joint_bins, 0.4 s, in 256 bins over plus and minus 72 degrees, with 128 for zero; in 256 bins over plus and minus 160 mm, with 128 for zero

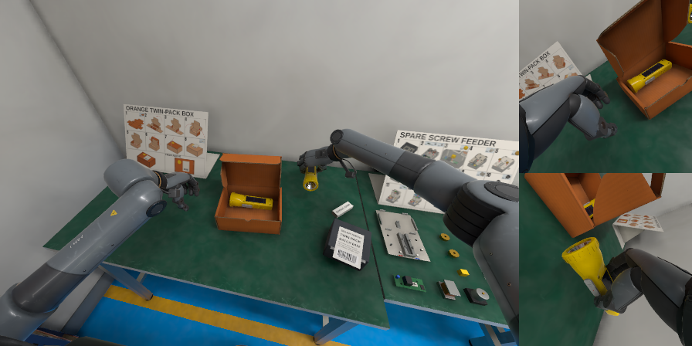R joints 73 38 -76 57 116 -42 -83, 748 -101 911, 44 1 -90, -2 100 0, 36, tips 17 20 124, 26 73 125, 6 72 125, -15 69 121. L joints -8 52 -2 135 38 -74 35, 483 296 962, 1 -11 -99, -100 2 -2, 42, tips 17 -18 124, 26 -76 125, 6 -77 125, -15 -77 121. Torso joints 683. Base. Head 9 43. Camera 132 13 1443, 72 12 -68, 16 -99 0

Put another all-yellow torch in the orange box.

131 131 125 132 130 128 130 57 128 128 128 128 128 128 128 128 128 128 128 128 124 130 143 122 144 130 117 117 128 128 128 128 128 128 128 128 128 128 128 128 128 128 128 128 128 128
